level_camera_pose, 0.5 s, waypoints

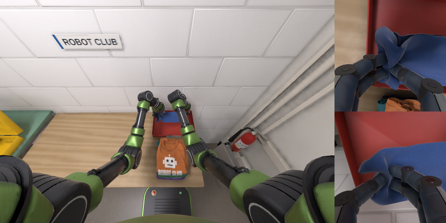R 118 713 511, -1 100 7, -100 0 -4, 0, tips 0 -12 145, 12 6 146, -12 5 146. L -65 713 508, 0 100 7, 100 0 4, 0, tips 0 5 144, 12 -10 147, -12 -9 146. Base. Head 0 52. Camera 855, 0 79 61, 100 0 0
R530678378499600507400500496000t500500500i500500500m500500500 L484678377500600507600500504000t500500500i500500500m500500500 B500500500 E500500

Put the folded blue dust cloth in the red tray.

R529678378500600507400500496000t500518491i500487494m500487494 Lt500485492i500515493m500512495 B507482500 E500504
